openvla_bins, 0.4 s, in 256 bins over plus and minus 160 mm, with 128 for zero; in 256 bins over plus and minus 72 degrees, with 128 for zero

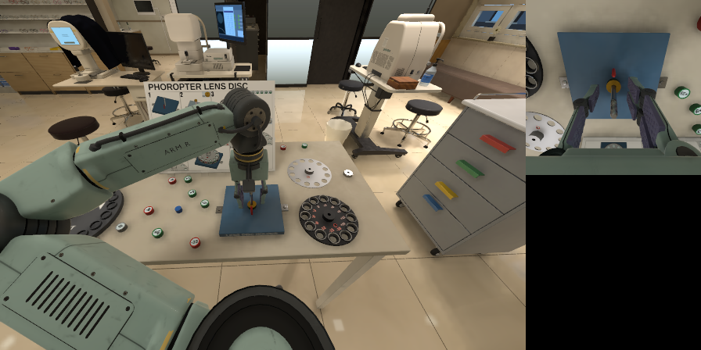R -31 64 486, 0 72 69, -100 3 -3, 46. Base. Camera 435, 0 -72 -69

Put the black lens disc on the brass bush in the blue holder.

143 91 90 127 125 125 98 128 128 128
